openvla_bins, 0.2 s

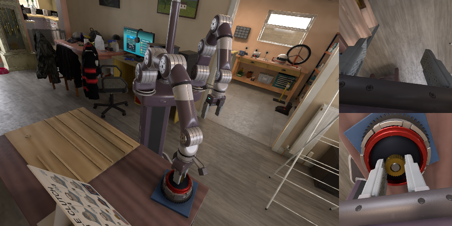R 43 271 662, -15 85 51, -65 31 -70, 33. L 233 9 887, -15 85 51, 88 -13 46, 94. Base. Camera 665, 15 -85 -51

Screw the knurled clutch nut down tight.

128 128 129 127 134 132 3 128 128 128 128 128 128 255 128 128 128
